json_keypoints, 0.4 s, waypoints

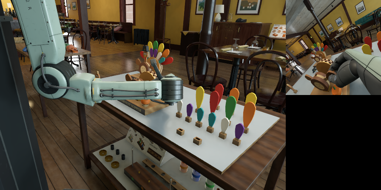R 396 258 144, -59 69 -41, 75 66 3, 3, tips 19 43 148, 30 66 150, 7 65 150, -13 52 67. Base. Camera 370 -538 420, -2 93 -38, 100 2 1
{"arm": {"points": [467.2, 174.7, 193.0, 387.5, 250.6, 143.8, 404.5, 265.6, 144.5], "thumb": [18.8, 43.4, 148.3], "index": [30.4, 65.6, 149.7], "middle": [7.2, 64.8, 149.8], "ring": [-13.3, 52.2, 67.4]}, "base": [0.0, 0.0, 0.000]}

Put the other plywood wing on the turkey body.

{"arm": {"points": [461.6, 181.5, 189.1, 383.0, 258.3, 140.0, 398.0, 271.5, 140.6], "thumb": [19.3, 60.4, 142.3], "index": [28.6, 57.1, 146.9], "middle": [6.8, 54.8, 144.8], "ring": [-13.3, 52.3, 67.4]}, "base": [-0.1, 0.0, 0.000]}
